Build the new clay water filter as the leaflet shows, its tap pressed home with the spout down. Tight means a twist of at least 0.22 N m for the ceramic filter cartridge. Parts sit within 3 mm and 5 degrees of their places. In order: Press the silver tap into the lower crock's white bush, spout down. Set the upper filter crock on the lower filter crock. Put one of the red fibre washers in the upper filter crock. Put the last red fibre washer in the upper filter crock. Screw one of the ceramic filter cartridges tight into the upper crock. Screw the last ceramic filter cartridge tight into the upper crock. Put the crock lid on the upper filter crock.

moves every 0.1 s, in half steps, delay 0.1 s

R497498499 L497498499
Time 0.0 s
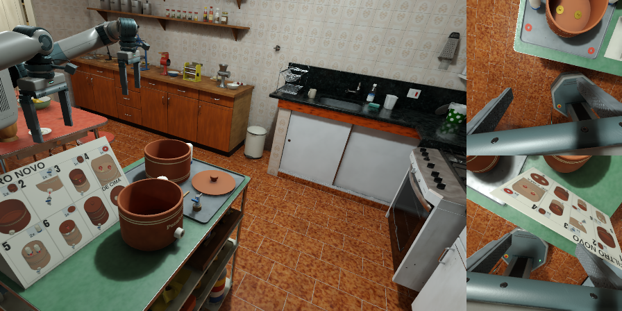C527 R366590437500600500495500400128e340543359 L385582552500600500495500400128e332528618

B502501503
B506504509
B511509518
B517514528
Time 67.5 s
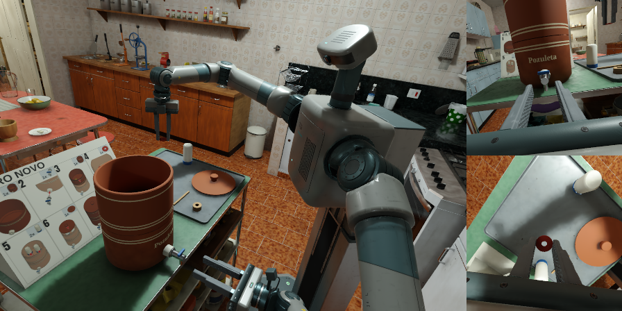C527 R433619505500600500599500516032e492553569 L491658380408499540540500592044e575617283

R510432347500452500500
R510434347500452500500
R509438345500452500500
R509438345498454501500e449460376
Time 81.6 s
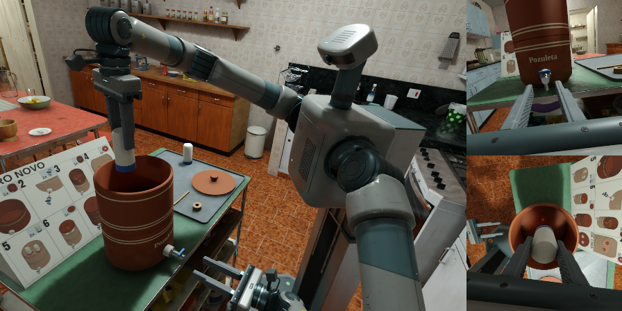C527 R437574396501600500422500563047e473530470 L491658380408499540540500592044e575617283

hold
hold
hold
hold
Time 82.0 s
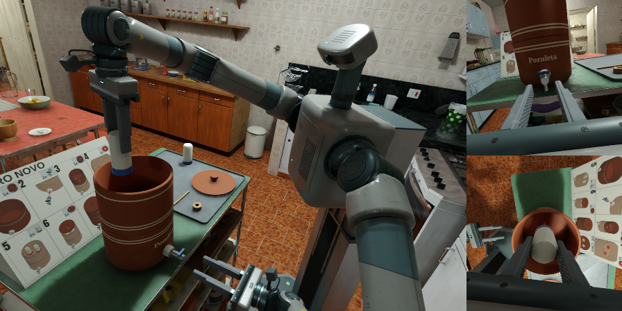C527 R437574393500600500422500563047e474530467 L491658380408499540540500592044e575617283

R501522502
R499548503
R499578503
R500596504
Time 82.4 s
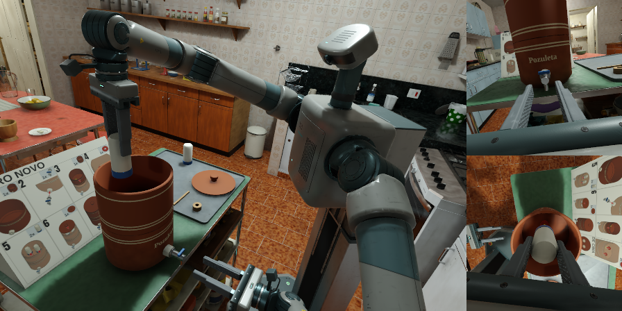C527 R436577393500600500422500563047e473531467 L491658380408499540540500592044e575617283

R502606503
R502606503
R504594502
R504576502
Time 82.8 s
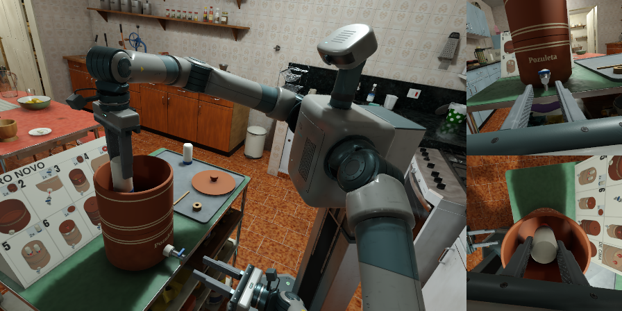C527 R436595393500600500422500563047e469541471 L491658380408499540540500592044e575617283

R504552502
R502536503
R502524503
R502520503
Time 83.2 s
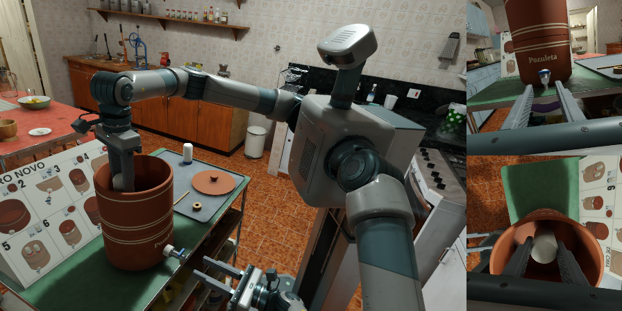C527 R436606393500600500422500563047e467547472 L491658380408499540540500592044e575617283

R502512503
hold
R502500503
hold
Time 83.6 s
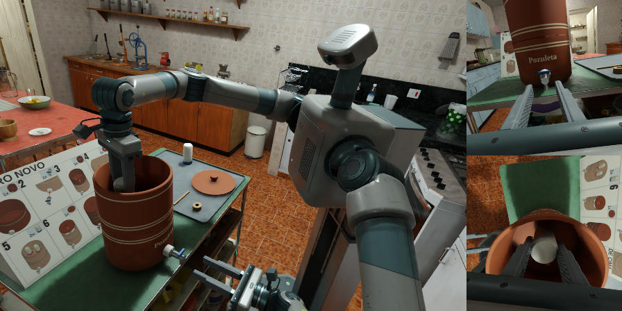C527 R436608393500600500422500563047e467549473 L491658380408499540540500592044e575617283

hold
R502500503500544500500
R502502503498590501500
R502502503498624501500e502492499
R502502503498634501500
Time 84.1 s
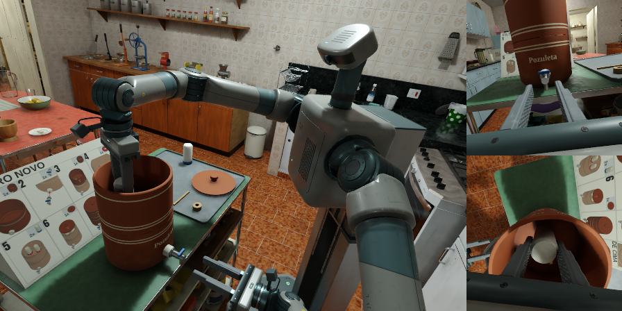C527 R436608393500600500430500572047e467549473 L491658380408499540540500592044e575617283

R502502503497638499500
R502502503497640499500
R502502503498640501500
R502502503498640501500e503488498
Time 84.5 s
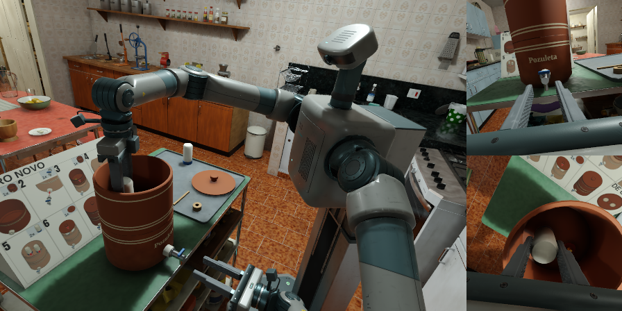C527 R436609393500600500509500600047e467547473 L491658380408499540540500592044e575617283

R502502503498640501500
R502502503498640501500
R502502503498640501500
R502502503498638501500
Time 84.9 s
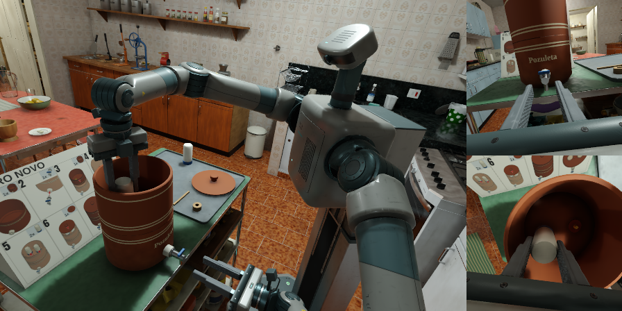C527 R436609393500600500578500562047e468544472 L491658380408499540540500592044e575617283

R502502503498638501500e505484497
R502502503498640501500
R502502503498640501500
R502502503498640501500
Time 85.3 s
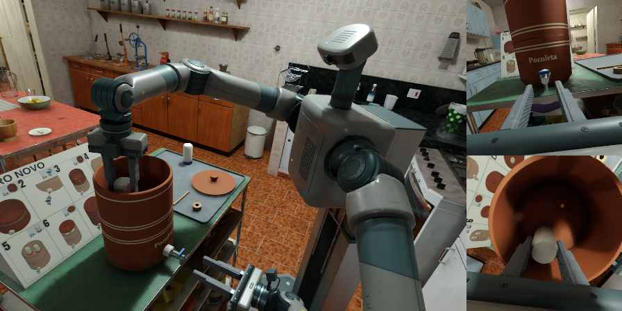C527 R436609393500600500599500487047e469541472 L491658380408499540540500592044e575617283

R502502503498640501500
R502502503498640501500
R502502503498638501500
R502502503498638501500e508478495
